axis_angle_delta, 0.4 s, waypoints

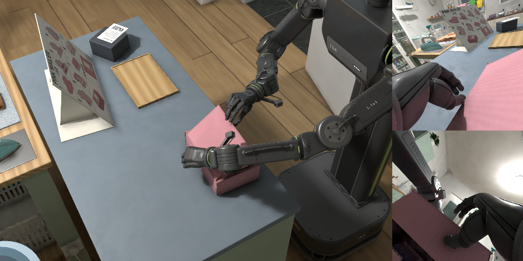R 529 -22 1013, 79 31 -53, 50 19 85, 46, tips 13 10 104, 20 69 105, 5 68 105, -8 34 56, -18 33 50. L 675 -11 930, -15 -45 -88, -78 60 -17, 6, tips 12 -30 104, 18 -50 105, 4 -50 105, -11 -50 102, -23 -52 92. Base. Camera 1042 832 2089, -27 -61 -75, -89 46 -5

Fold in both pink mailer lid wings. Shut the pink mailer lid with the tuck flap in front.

right position: 0.8 0.0 -1.1; rotation: -0.49 0.87 -0.09 0.9; gripper: 4.8; thumb: -0.2 -0.3 0.0; index: 0.0 0.0 0.0; middle: 0.0 0.0 0.0; ring: 0.0 0.0 0.0; little: 0.0 0.0 0.0
left position: 0.0 0.0 0.0; gripper: 1.0; thumb: 0.2 0.4 0.1; index: 0.0 0.0 0.0; middle: 0.0 0.0 0.0; ring: 0.0 0.0 0.0; little: 0.0 0.0 0.0
base: 0.0 0.0 0.0
